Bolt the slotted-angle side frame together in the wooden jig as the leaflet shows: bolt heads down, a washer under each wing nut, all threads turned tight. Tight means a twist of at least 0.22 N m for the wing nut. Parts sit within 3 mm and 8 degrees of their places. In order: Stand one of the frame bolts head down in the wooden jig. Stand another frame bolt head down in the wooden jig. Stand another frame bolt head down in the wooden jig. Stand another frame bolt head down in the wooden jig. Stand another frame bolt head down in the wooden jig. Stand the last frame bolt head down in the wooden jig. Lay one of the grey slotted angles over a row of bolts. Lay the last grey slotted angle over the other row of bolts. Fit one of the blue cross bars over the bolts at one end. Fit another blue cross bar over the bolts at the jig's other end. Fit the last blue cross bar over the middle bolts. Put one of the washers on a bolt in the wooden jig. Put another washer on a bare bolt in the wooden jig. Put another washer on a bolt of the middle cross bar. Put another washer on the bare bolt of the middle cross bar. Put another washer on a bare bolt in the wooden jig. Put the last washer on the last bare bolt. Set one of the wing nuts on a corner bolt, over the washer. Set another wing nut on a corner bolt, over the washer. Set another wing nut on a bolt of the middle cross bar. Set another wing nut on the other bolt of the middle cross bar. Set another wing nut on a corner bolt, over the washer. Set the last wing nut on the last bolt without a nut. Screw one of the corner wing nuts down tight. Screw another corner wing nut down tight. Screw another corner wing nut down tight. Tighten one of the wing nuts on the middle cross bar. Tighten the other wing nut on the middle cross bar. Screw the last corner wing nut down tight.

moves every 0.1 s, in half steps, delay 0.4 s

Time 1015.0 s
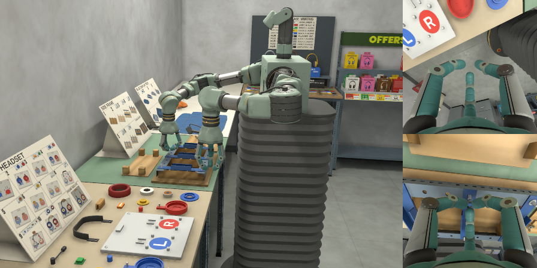C516 R458655706500600500554500584010t500487632i511506632m489506633e498585763 L503627584500600500507500600021t500519646i516491647m484491647e556561538

hold
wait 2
R503508500
R501518499
R503526497
R503522500
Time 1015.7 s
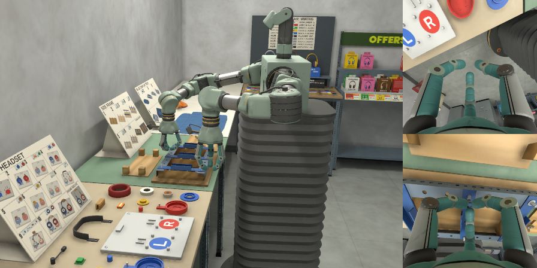C516 R458655706500600500554500584010t500487632i511506632m489506633e498585764 L503627584500600500507500600021t500519646i516491647m484491647e556561538

R503514500
R501506501
R501500501500500500500
hold
hold
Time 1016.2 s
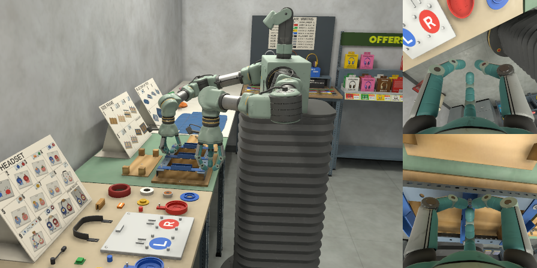C516 R458659705500600500554500584010t500487632i511506632m489506633e498588763 L503627584500600500507500600021t500519646i516491647m484491647e556561538

Rt500503498i496498497m505498497
Rt500500499i499500500m501500500
Rt500498500i501501500m499501500
Rt500497500i503502500m497501500
Rm497502500
Rt500498500m497502500
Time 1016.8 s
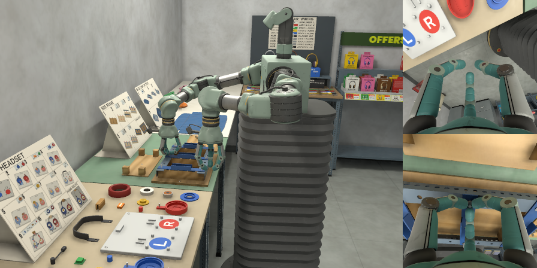C516 R458660705500600500555500584010t500487632i511506633m489506633e498588762 L503627584500600500507500600021t500519646i516491647m484491647e556561538

Rm498501500
hold
R504484504t500497501i502502500m498501500
R505462507
R511444524500502500500i502501500
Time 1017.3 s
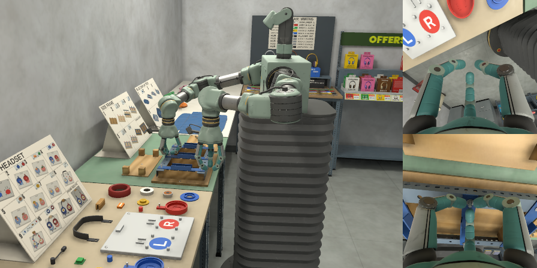C516 R458660705500600500554500584017t500484632i514508633m486508633e498588762 L503627584500600500507500600021t500519646i516491647m484491647e556561538

R519436550500506500500e511468551
R530446582500510500500e526474578
R540466607500512500500e542484596
R548484625500512500500e557492607
R552494638500514500500
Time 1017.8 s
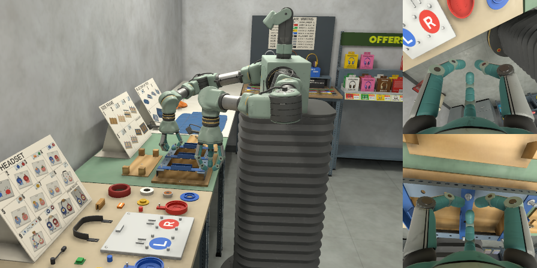C516 R459653708500600500555500583022t500481633i516509633m484509633e498585764 L503627584500600500507500600021t500519646i516491647m484491647e556561538

R554500645501514499500
R557506648500516497500
R556514646500516497500
R556526643500516500500
R554538642500514500500
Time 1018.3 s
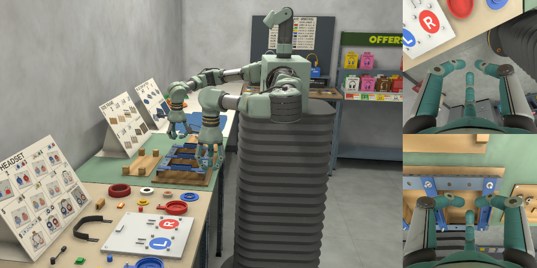C516 R468648733499600500563501578022t500481633i516509633m484509633e509581787 L503627584500600500507500600021t500519646i516491647m484491647e556561538

R554548639500514500500
R549556632500514500500
R545558623500514500500
R538552603500510500500
R530540579500508500500
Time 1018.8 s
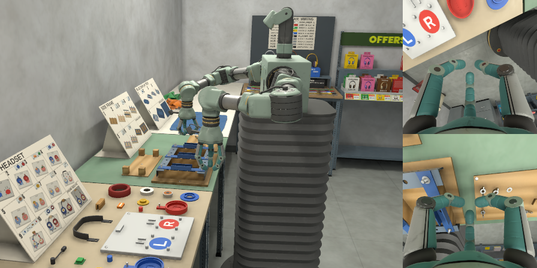C516 R480653766500600500571500570022t500481633i517509633m484509633e530580809 L503627584500600500507500600021t500519646i516491647m484491647e556561538

R520526549
R511512524
R505502507501502501500
hold
hold
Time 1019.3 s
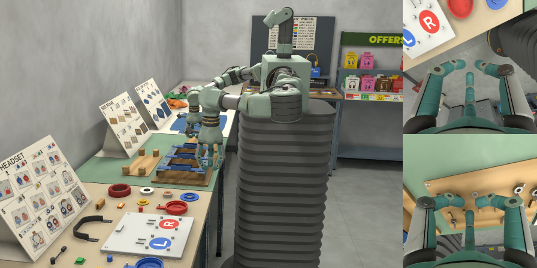C516 R488665789500600499577500563022t500481633i517509633m484509633e547582818 L503626584500600500507500600021t500519646i516491647m484491647e556561538

hold
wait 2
R503498497
hold
hold
R501498499
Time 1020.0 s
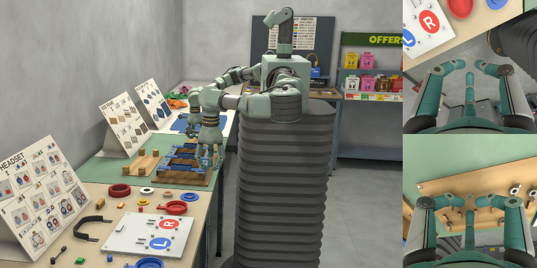C516 R489666791500600500578500563022t500481633i517509633m484509633e549582818 L503627584500600500507500600021t500519646i516491647m484491647e556561538

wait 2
R501514501
R501532501
R503544500
R504542501
R503526500
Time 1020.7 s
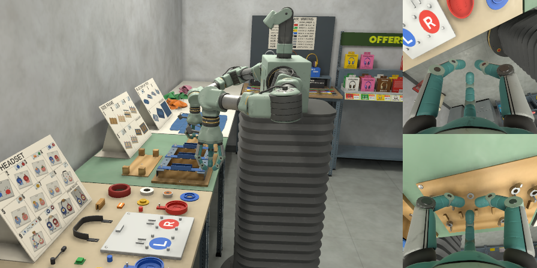C516 R489666791500600500578500563022t500481633i517509633m484509633e549582818 L503627584500600500507500600021t500519646i516491647m484491647e556561538

Rt500505500i496498500m504498500
Rt500506500m505497500
Ri495498500
Rt500505500i495497500m505497500
Rt500500499i499500499m501500499
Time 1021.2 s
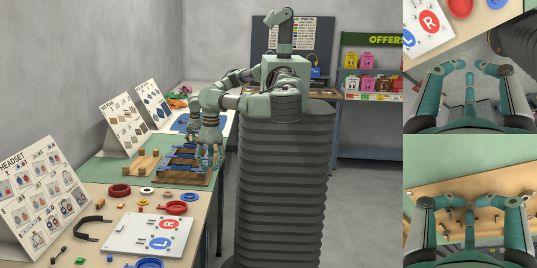C516 R489674791500600500578500563022t500481633i517509633m484509633e548586817 L503627584500600500507500600021t500519646i516491647m484491647e556561538

Rt500502498i496498497m504498497
Rt500505497i494496495m507496495
Rt500506496i492495494m509495494
hold
hold
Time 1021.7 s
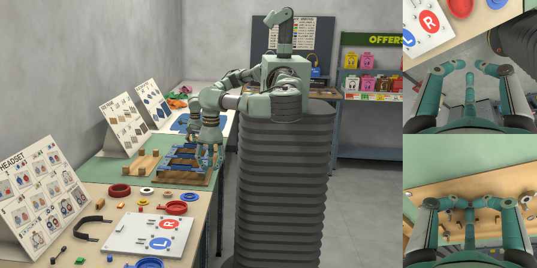C516 R489674791500600500578500563010t500487633i511507633m489506633e548586817 L503627584500600500507500600021t500519646i516491647m484491647e556561538

R501494501
R501476501
R501452499
R501426484
R501412466
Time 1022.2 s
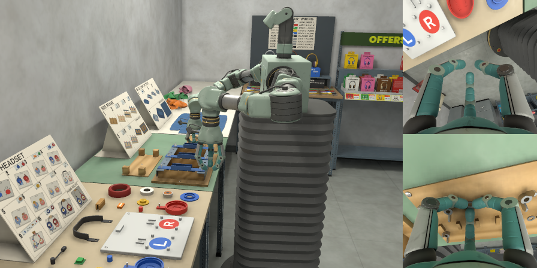C516 R489674791500600500578500563010t500487633i512507632m489506633e548586817 L503627584500600500507500600021t500519646i516491647m484491647e556561538

R499416434
R499428401
R498442373
R495450357
R497460350
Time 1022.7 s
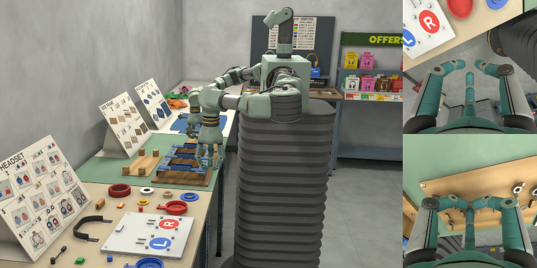C516 R489664789500600500578500563010t500487633i512507632m489506633e549581818 L503626584500600500507500600021t500519646i516491647m484491647e556561538

R498466346
R499476344
R499484342
R503494343
R508496344
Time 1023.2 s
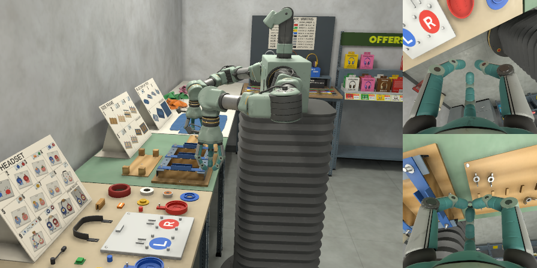C516 R488651761499600500578500563010t500487633i512507632m489506633e536581812 L503627584500600500507500600021t500519646i516491647m484491647e556561538

R515498345
R519498344
R523498345
R526498345
R525500346
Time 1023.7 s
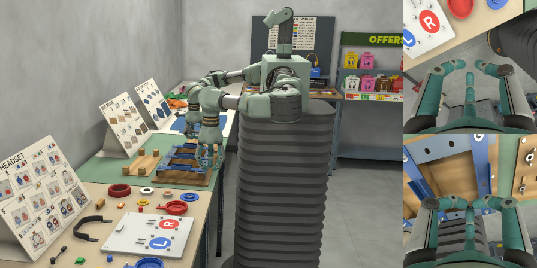C516 R488648726500600500578500563010t500487633i512507632m489506633e514586791 L503627584500600500507500600021t500519646i516491647m484491647e556561538

R526506347
R525518357e477512357
R524528370e489514370
R517530399
R513526430
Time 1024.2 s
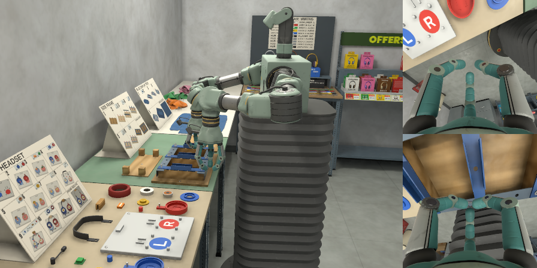C516 R492648690500600500578500562010t500487633i512507632m489506633e499590760 L503627584500600500507500600021t500519646i516491647m484491647e556561538

R508514464e501502460
Re499496483
hold
R501498501
hold
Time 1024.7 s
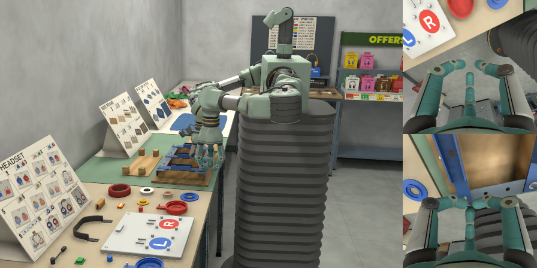C516 R496654663500600501578500563010t500487633i512507632m489506633e496593734 L503627583500600500507500600021t500519646i516491647m484491647e555561538

R501500501
R503508500
R503518500
R503524500
R503522503t500506496i492496495
